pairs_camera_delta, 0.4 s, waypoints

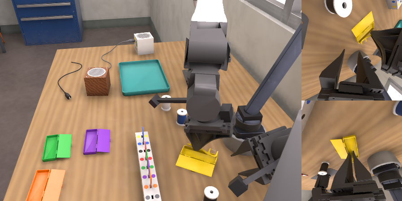R 108 107 624, 25 84 48, 41 -54 74, 6. L 188 134 556, -22 30 93, -33 -92 22, 37. Camera 1285, -1 -82 -58

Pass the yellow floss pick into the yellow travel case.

R: position x=-3 y=+14 z=+14 rotation rx=+0.4 ry=+0.0 rz=+0.0 grip=-6
